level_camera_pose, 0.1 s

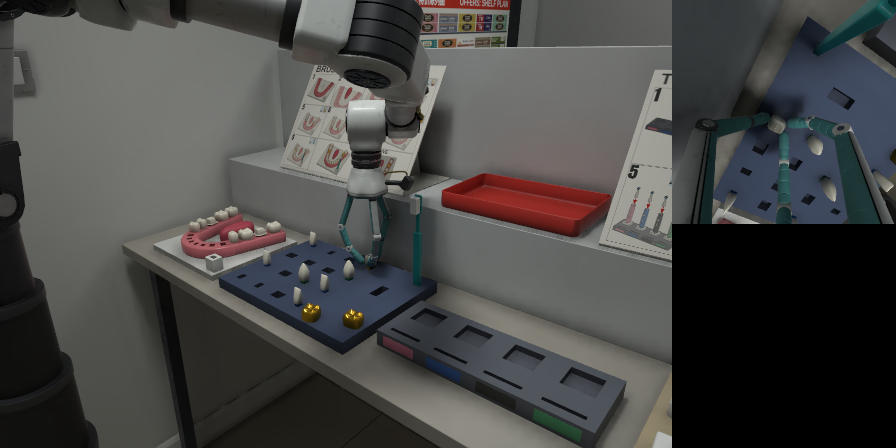R 54 442 947, 0 100 0, -69 0 -72, 24, tips 0 -30 200, 11 6 200, -11 6 199. Base. Camera 466, -1 36 93, 100 3 0
R514610487500600500431500428024t500500500i500500500m500500500 B500500500

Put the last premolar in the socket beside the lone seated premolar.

R514610487500600500431500428004t500505500i494497499m505497499
